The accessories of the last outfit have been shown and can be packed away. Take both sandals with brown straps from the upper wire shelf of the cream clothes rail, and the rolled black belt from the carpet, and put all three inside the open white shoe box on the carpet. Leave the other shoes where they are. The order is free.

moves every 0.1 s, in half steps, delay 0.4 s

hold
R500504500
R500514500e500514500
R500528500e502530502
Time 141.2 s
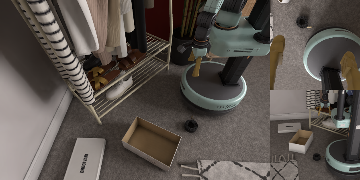C549 R558624387500600500507500600100e581526410

R500542500e500542500
R500500500e504504502
Re500480500
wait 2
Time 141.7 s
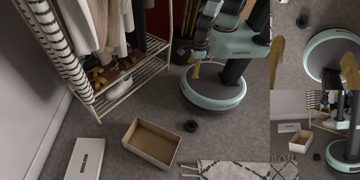C549 R558630387500600500507500600100e581532410

hold
R496500502500502500460
R473508508504506504460
R447516518507512509460
R420524530511520515460
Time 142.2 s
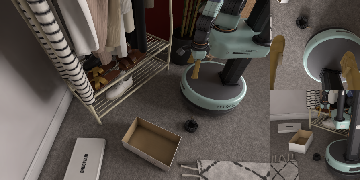C549 R558627387500600500507500600100e581529410

R405528539513524519476
R400530547513526521500
R400530553513526521500
R402530559513524521500
R405530563512524523500
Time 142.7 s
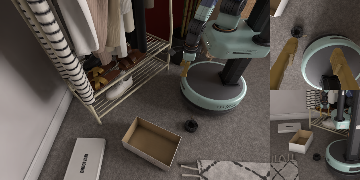C549 R543632393492599508520494598060e573535409

R409530570512524525500
R412528574512524525500
R418528578512524525500
R422528583512524525500
R426526587510524527500
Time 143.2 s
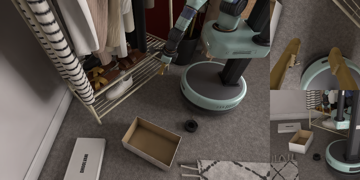C549 R518641409479595521543490590052e561546412

R431526591510522527500
R439524594510522527500
R445524592510522527500
R458518579508518523500
R472514560507512517500
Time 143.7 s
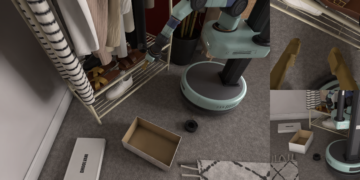C549 R499648431466587536563493577052e553560419

R484506533505506510500
R493502512
hold
hold
hold
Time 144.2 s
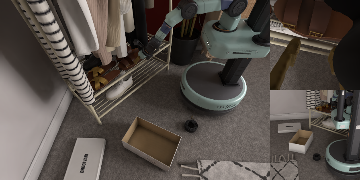C549 R490653449458578546573500568052e550570426

R500498500
Re500500500
hold
Re502500500
Re502502502
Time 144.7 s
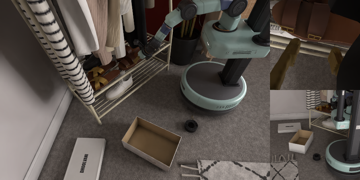C549 R490653449457578546573500568052e550570426

Re504504500
Re506504500
Re506506500
Re508508501
Re508510501
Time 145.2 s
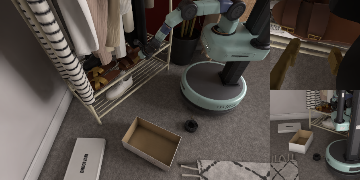C549 R490653449457578546573500568052e551571426

Re510510501
Re510512501
Re510512501
Re510512501
Re508512501
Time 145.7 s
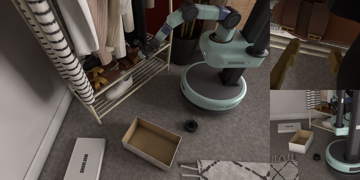C549 R490653449457578546573500568052e553573427

R500502500e506512500
Re504508500
hold
hold
hold
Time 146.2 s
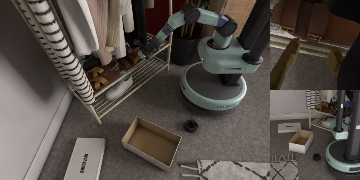C549 R490653449457578546573500568052e555576427

R485506515
R472510528
R463512537500502500500
R461512539
R465514536
R470514530500500502500
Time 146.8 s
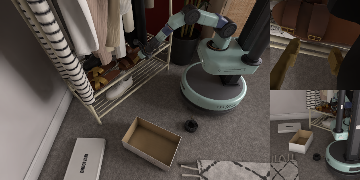C549 R487654452458578546574500568052e554579429

R474512526
R478510523
R487506513
R496504506
hold
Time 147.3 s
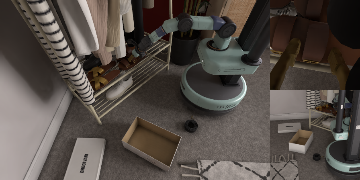C549 R478657461458578547574500567052e550591433

hold
hold
hold
hold
hold
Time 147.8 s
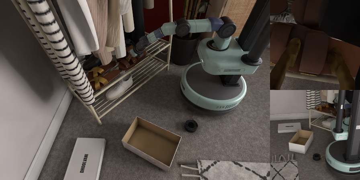C549 R477658462458578547574500567052e550595434

hold
hold
hold
hold
hold
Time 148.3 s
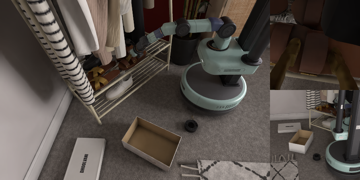C549 R477658462458578547574500567052e550595434

hold
hold
hold
R500500500500500500475
hold
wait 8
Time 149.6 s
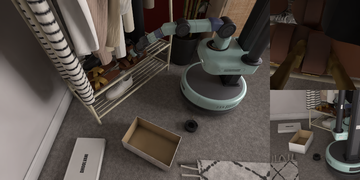C549 R477658462458578547574500567029e550595434

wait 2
R502492496
R511476489
R524466476
R539468459
R544478439498494498500
R532490416498480496500
R513500403496468496500
R495508403496464496500
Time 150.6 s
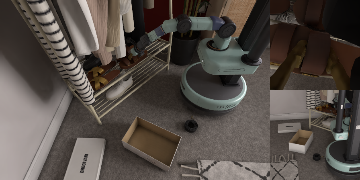C549 R480653459457577547574500567028e552584432

R488508409496462496500
R486508411498460498500
R488506409498458498500
R490504409498460500500
R494502409498460502500
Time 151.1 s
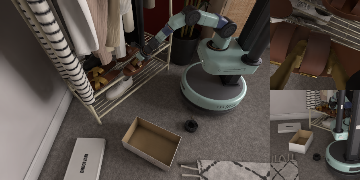C549 R484653436450580535557500582028e555577423

R497500408498460502500
R501498408500458502500
R503496408500460504500
R507496408500460506500
R511494407500460506500
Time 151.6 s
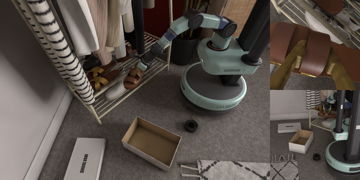C549 R482654413442580514524501597028e557579417

R515494407500460506500
R517492409499460508500
R521492409497460510500
R525490410497460510500
R529490410499462510500
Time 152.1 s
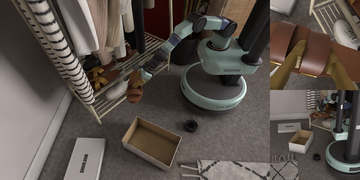C549 R483653388437577492488500599028e559579411

R533488410499462510500
R536488412499462512500
R540486413497460512500
R544486415497462512500
R548486417497462514500
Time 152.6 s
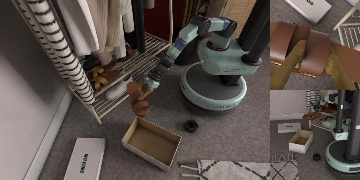C549 R489651364438572470454498589028e562580405

R550484419497462514500
R554482422495464516500
R551484429495468514500
R542486445497474512500
R531488462497480510500
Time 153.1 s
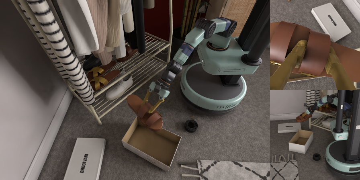C549 R502648339446564446425492566028e566581399

R515494483
R504498496
hold
hold
hold
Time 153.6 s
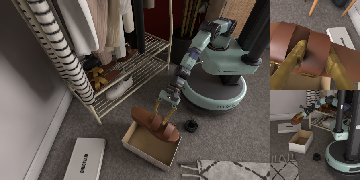C549 R511645327452558434414486549028e568582396

hold
R500496500
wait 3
R498500500e500504502
R498506500e500510502
R500516502e500518502
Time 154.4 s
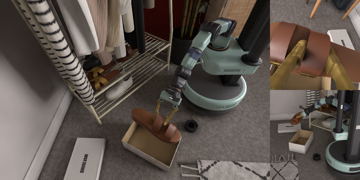C549 R511645327453558434414486549028e568582396

R500526502e500528500
R500538500e500538500
R500546500e498546498
R500550500e498548498
R500542500e500542500
R500540500e500542500
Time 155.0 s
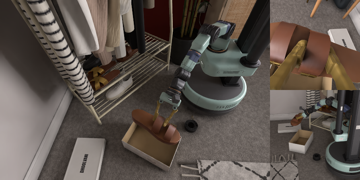C549 R511650327453558434414486549028e568588396

R500540500e500542500
R500540500e500540500
R500534500e500536500
R500534500e500536500
R500534500e500536500
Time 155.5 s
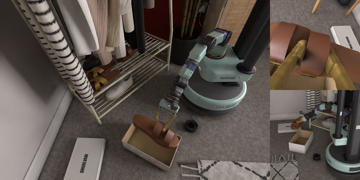C549 R511662327453558434414486549028e568600396

R500534500e500536500
R500534500e500536500
R500534500e500536500
R500534500e500536502
R500534502e500538502
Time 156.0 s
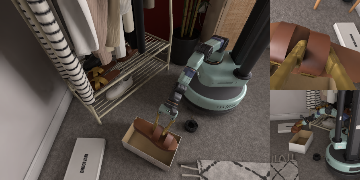C549 R511672327453558434414486549028e568610396

R500538502e500542502
R500542500e500544500
R500542500e500544500
R500542500e500544500
R498538500e500542502
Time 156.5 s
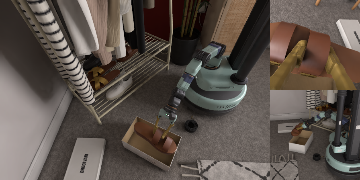C549 R511682327453558434414486549028e568620396

R498528500e502534502
R500516500e502520502
hold
hold
hold
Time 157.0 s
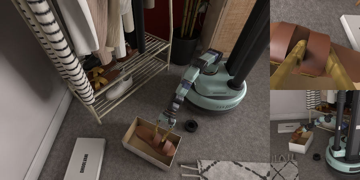C549 R511693327453558434414486549028e568631396

hold
hold
R498510506500500494500
R497524512501502488500
R495532516503502484500
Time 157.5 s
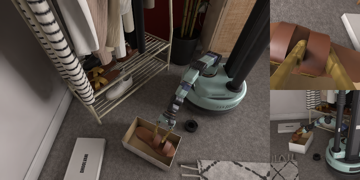C549 R511695327453558434414486549028e569632396

R495534516503502482500
R497534516503502482500
R497536518503502482500
R497540516503502482500
R497544516505502484500
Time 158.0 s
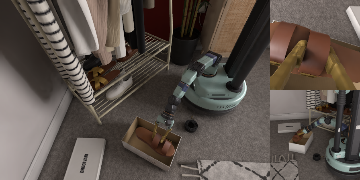C549 R510701329458564435413494550028e566636397

R497552512503502488500
R500558506
R500562502500500498500
R498558500
R498548500
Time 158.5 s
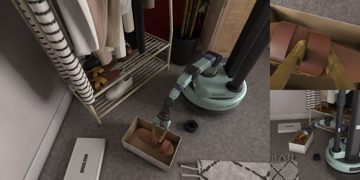C549 R510713333468571438414506551028e563645398

R500534500
R500516500
R500504500
hold
hold
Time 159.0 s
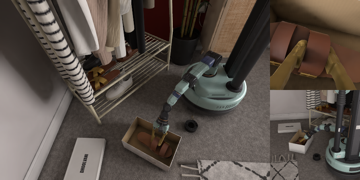C549 R510727334469572438414507551028e563660399

R500498500500500500520
hold
hold
hold
hold
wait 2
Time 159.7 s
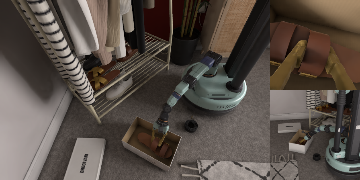C549 R510727334469572438414506551034e563661399

hold
R500500502502500500500
R504496506508500501500
R509490515512500499500
R515486519516498499500
R517486521518498497500
R519494521518498495500
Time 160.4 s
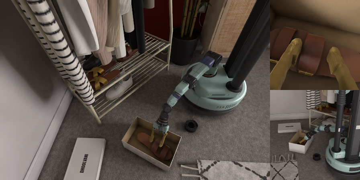C549 R510727334468573440414505551048e563660399

R517502521519500493500
R515506519517500491500
R513506517513500493500
R507504511508500495500
hold
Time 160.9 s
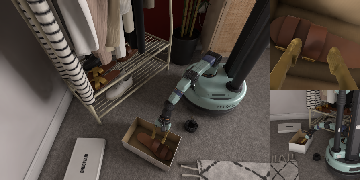C549 R515725340472583453414500551048e563650397

R500500502
hold
hold
R500500500500500500465
hold
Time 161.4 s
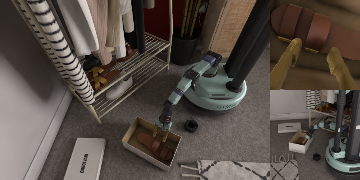C549 R516726342475587457414500550048e564650397

hold
hold
hold
hold
hold
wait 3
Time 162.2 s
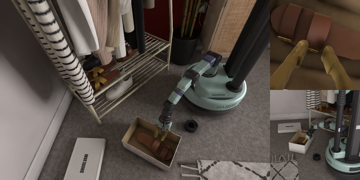C549 R516726342475587457414500550013e564650397

R498502498498500502500
R495508488494500504500
R492514477490500505500
R490512475487502507500
R490506477487502507500
R491502479487502507500
R491502481487502507500
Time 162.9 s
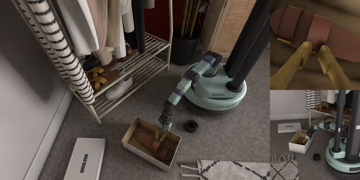C549 R515727339473584453414500551013e564653397

R491502481487500507500
R491502481487500507500
R491502483487502507500
R491500483487502507500
R491500485487502507500
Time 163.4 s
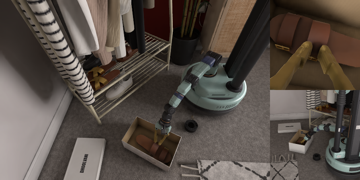C549 R512728334466576445415500552013e565658397

R493500487489502507500
R497500492
hold
R500502500498500500500
R500502500
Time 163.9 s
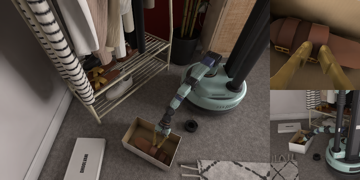C549 R510728330460567438416500553013e566663397

hold
hold
R509482511506494496539
R516460523510488495500
R518438529510486495500
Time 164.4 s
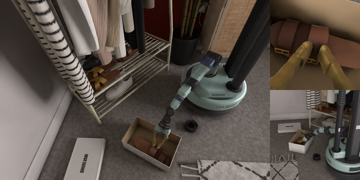C549 R509728329460566437416500554013e566664397

R516430531511488493500
R507416537510496495500
R493408546510506497500
R468420558508520501500
R443436570506532504500
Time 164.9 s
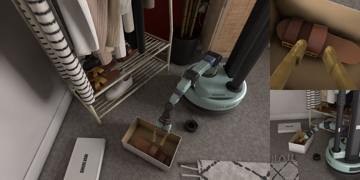C549 R513715335468573439411500546052e563645398

R432448577501536508500
R432450579497538512500
R434452581495538514500
R440452578495536514500
R460464561497528512500
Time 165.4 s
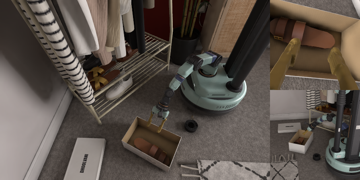C549 R503698350456574450422496562052e564627405

R479476541497518508500
R488484529500512504500
R488486525500510504500
R490486525500510506500
R490486525498510506500
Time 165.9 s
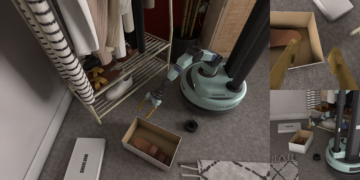C549 R491688366437568461441492580052e565620411

R492486524496508506500
R487480535493512508500e505486514
R481464565493522512500
R474448588493532516500
R475454602493536514500
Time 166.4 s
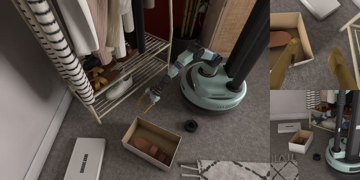C549 R488684374431564466450490586052e566618413

R476452607495538514500
R478454607495540514500
R480456607497540512500
R480458607497540510500
R482460607497540510500
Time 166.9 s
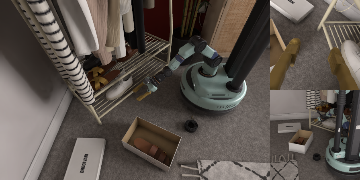C549 R482672394418554482473491596052e569610420

R486462607497542508500
R488462609499542508500
R488464609500542506500
R490466608498540506500
R492468608498540506500
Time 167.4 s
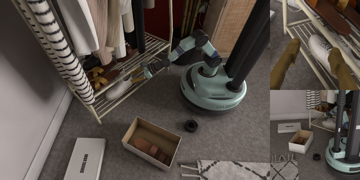C549 R478660425412545514513494599052e572607426

R494470610500542504500
R498476608498542500500
R509484601494540496500
R524496590491536491500
R533506575487530487500
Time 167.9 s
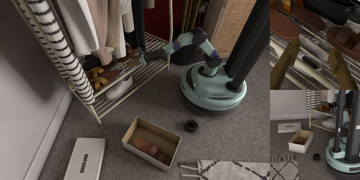C549 R476652450419542541544497590052e570607431

R530512552485522487500
R522510532489514491500
R511506513494508496500
R504502504
hold
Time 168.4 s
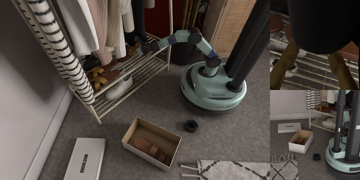C549 R481651472437552557567500574052e568609436

hold
hold
R485502515502498502500
R466506532504496504500
R453510543504496504500
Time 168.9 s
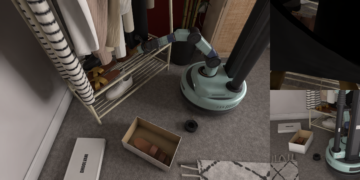C549 R483651474440555558570500572052e568609436

R451512545506496504500
R455512541
R464512533502498504500
R470512528
R472512522
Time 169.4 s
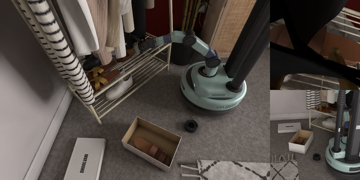C549 R474653482437552558568500573052e561617440

R483508515
hold
hold
hold
R500500500500500500475
